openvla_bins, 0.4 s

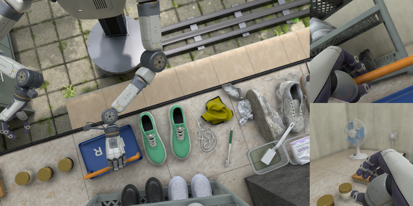R -538 120 854, 8 88 46, -78 35 -53, 32, tips 14 23 124, 21 69 125, 5 70 125, -13 70 122, -27 72 109. L -184 280 954, 0 84 54, -26 -52 81, 12, tips 17 -34 123, 22 -61 126, 5 -61 125, -12 -61 121, -25 -62 110. Base. Camera 1066, 0 -13 -99

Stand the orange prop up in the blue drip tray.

128 128 128 128 128 128 86 128 128 128 128 128 128 128 128 128 128 128 128 128 128 128 126 127 130 128 128 128 0 128 128 128 128 128 128 128 128 128 128 127 129 128 127 128 128 128 128
